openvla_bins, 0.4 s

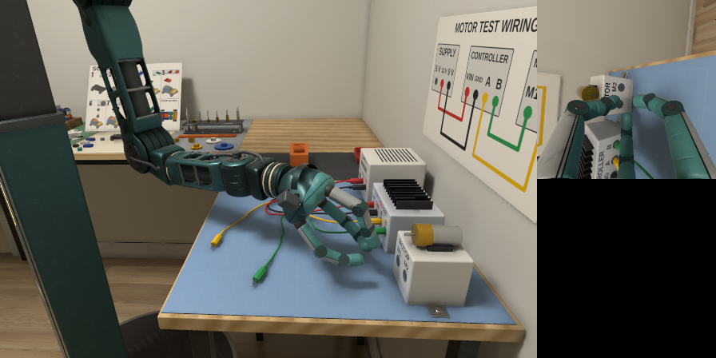R 143 103 517, 72 66 -21, -36 61 70, 22, tips 0 -19 152, 17 10 153, -17 10 152. Base. Camera 364, -3 -92 -39

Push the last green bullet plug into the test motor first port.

121 137 116 144 201 173 39 128 128 128 128 128 128 128 128 128 128 128 128
